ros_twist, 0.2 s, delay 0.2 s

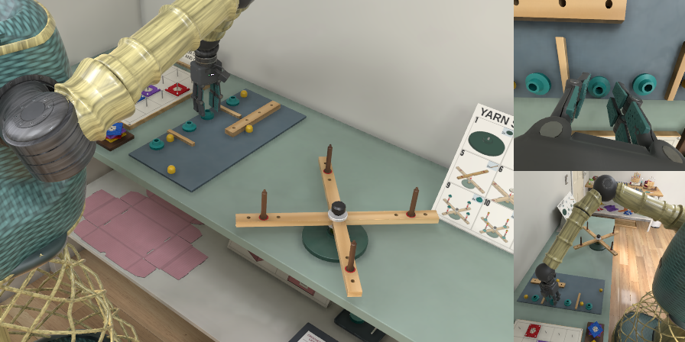R 696 248 48, -1 0 -100, -100 4 1, 41. Base. Camera -237 -1224 1109, 49 63 -60, 80 -60 2

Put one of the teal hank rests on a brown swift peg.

twist: {linear: {x: 0.002, y: -0.002, z: -0.006}, angular: {x: 0.00, y: 0.00, z: 0.00}}
gripper: {position: 0.041}
cmd_vel: {linear: {x: 0.000, y: 0.000}, angular: {z: 0.00}}
